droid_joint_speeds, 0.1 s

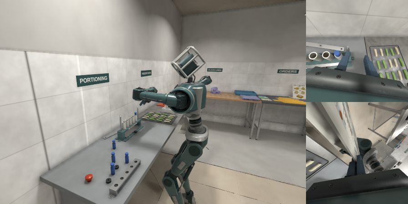R joints 58 121 -87 119 -51 92 -92, 108 -409 187, -40 61 -68, -87 -1 50, 2. L joints 94 7 -94 99 51 -78 -97, 504 -92 248, 66 -18 -73, -27 -96 -1, 42. Torso joints 426. Base. Camera -157 1169 638, 38 -89 -25, -92 -40 1

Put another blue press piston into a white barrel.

[0.00, 0.00, -0.01, -0.01, 0.00, 0.00, -0.01, 1.00, -0.04, 0.48, -0.06, 0.54, -0.04, -0.44, 0.53, 0.61, 0.000, 0.000, 0.000, 0.00]
